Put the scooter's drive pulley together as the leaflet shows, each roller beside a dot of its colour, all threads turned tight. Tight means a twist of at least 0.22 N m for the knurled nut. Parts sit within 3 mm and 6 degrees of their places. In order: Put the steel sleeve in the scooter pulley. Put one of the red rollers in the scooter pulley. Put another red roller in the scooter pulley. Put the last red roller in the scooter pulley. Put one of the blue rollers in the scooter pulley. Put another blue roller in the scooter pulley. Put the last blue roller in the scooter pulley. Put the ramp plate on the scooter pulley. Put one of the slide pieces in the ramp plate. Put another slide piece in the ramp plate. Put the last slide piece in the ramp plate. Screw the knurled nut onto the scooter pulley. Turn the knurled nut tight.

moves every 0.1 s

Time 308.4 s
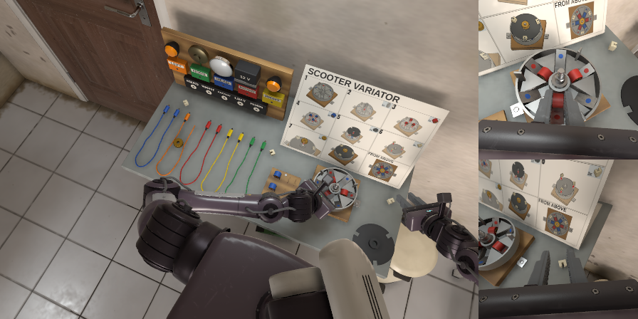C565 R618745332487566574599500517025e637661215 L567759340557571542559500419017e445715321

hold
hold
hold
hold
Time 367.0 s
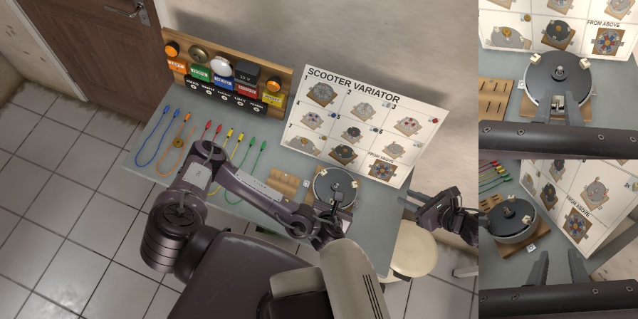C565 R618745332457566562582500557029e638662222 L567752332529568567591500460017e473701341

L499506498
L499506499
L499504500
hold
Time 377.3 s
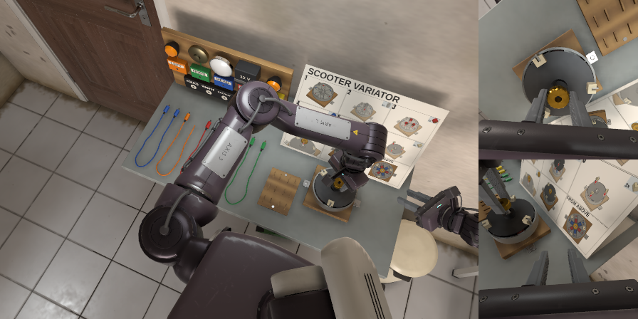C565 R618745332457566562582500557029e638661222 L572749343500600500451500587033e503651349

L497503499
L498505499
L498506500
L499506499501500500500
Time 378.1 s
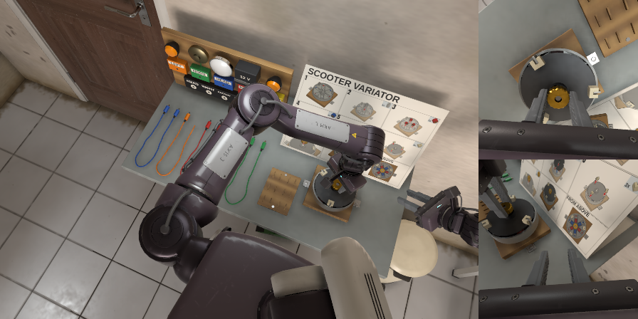C565 R618745332457566562582500557029e638661222 L572752344500600500455500589033e504653349

L499500499500545500500e508487495
L499500499500552500500
L499500499500552500500
L499500499500553500500
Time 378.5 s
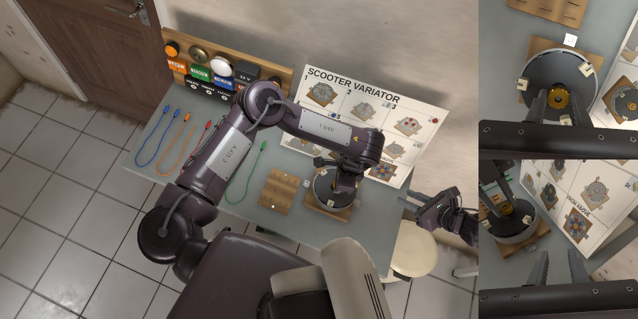C565 R617745332457566562582500557029e638661222 L572753344500600500531500595033e506647347

L499500499500553500500e510485491
L499500499500552500500
L499500499500552500500e508493493
L499500499500553500500e504498497
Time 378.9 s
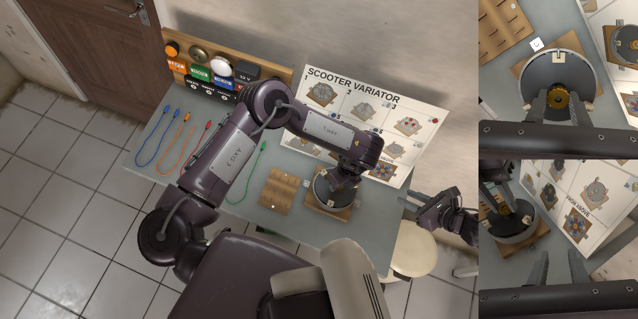C565 R618745332457566562582500557029e638662222 L572753344500600500590500543033e508641344

L499500499500553500500e503500498
L500500499500553500500e503501498
L500500499500552500500e504504498
L500500499500552500500e503505499
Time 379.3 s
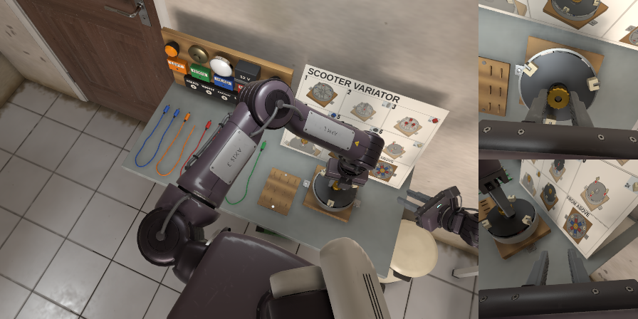C565 R617745332457566562582500557029e638662222 L572753344500600500594500465033e509640344

L500500499500552500500e503501498
L500500499500553500500e503501498
L500500499500553500500e502503499
L500500499500552500500e502503499
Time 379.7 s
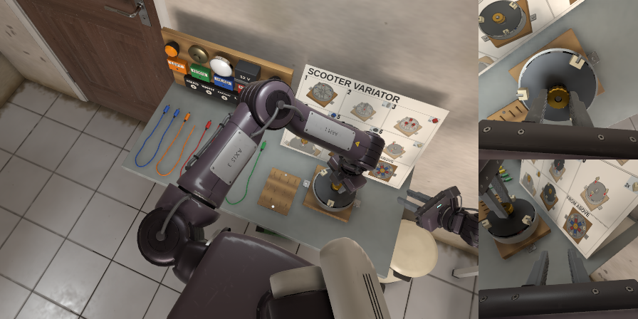C565 R618745332457566562582500557029e638662222 L572753344499600500540500408033e509640344

L500500499500552499500e501503500
L500500499500553499500e501503500
L500500499500553500500e502502499
L500500499500553500500e501503500
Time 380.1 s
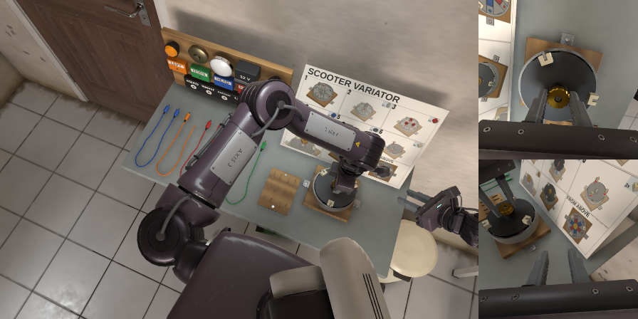C565 R618745332457566562582500557029e638662222 L572753344499600500461500408033e509640343

L500500499500552499500e501503500
L500500499500552499500e502502499
L500500499500553500500e503501498
L500500499500553500500
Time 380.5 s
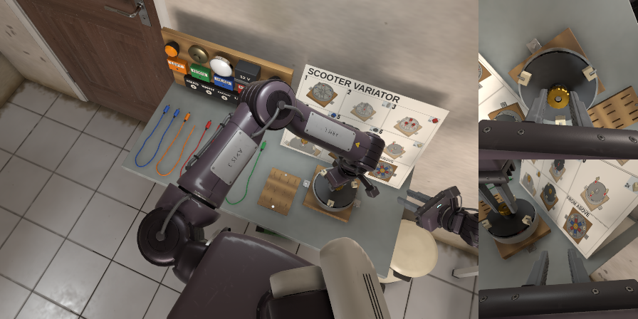C565 R617745332457566562582500557029e638662222 L572753344500600501407500464033e509640343

L500500499499549500500
L500500499499530500500
L500500499500510500500
hold
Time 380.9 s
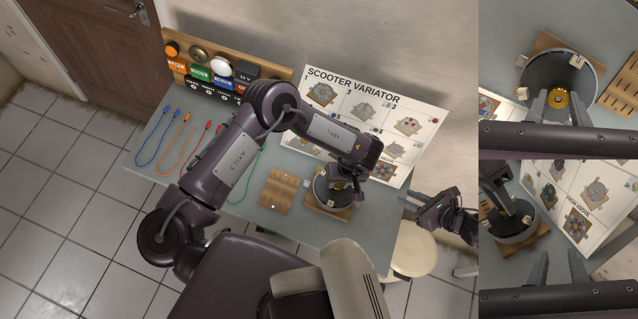C565 R618745332457566562582500557029e638662222 L572753344500600500400500501033e511637341

hold
L500500499500500500510
hold
hold
hold
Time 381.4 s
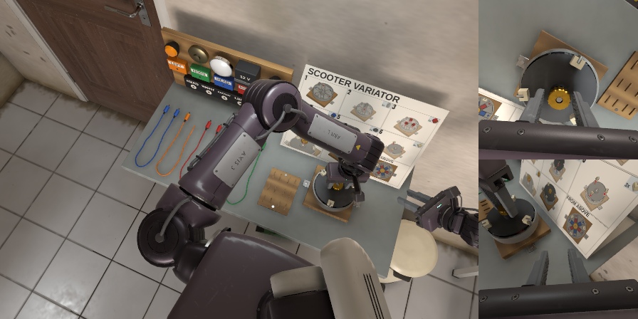C565 R618745332457566562582500557029e638662222 L572753343500600500400500501043e511637341

L498499500
hold
L498498500500487499500
L498498500500465499500
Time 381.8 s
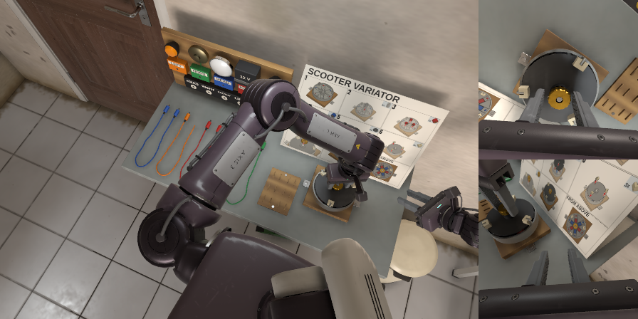C565 R618745332457566562582500557029e638662222 L572753343500600500401500486043e511637342

L498499500500450500500
L498499500500447500500
L499499500500446500500
L499499499500446500500
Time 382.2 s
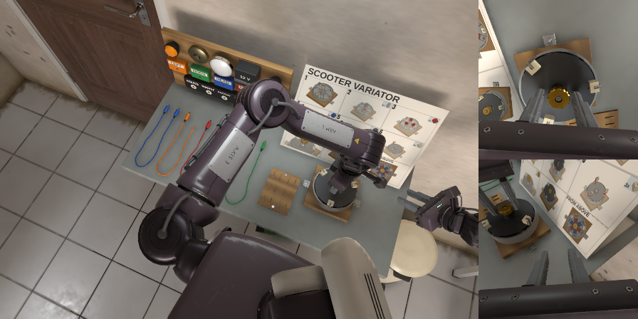C565 R618745332457566562582500557029e638662222 L572752344500600500435500424043e507644346

L498499499500446500500
L498500500500446500500
L498500500500446500500
L498499499500447500500
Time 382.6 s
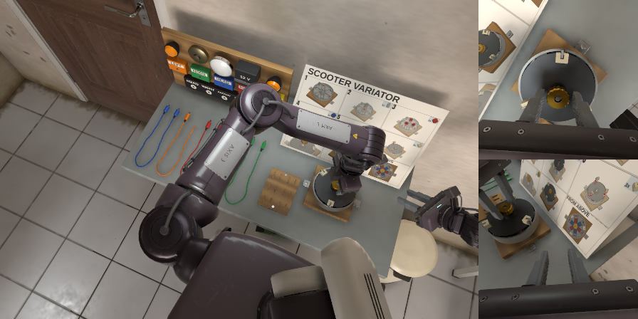C565 R618745332457566562582500557029e638662222 L572753344500600500522500402043e504652348

L498499499500447500500
L499500499500446500500e501507499
L499500500500446500500
L499499500501446500500e503501498
